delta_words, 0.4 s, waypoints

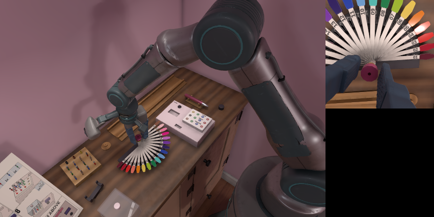R -150 692 494, -1 100 1, -87 0 -49, 31. Camera 768, -4 73 69, 100 6 0

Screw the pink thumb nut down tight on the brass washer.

R right 10 up 1 near 7 ccw 49
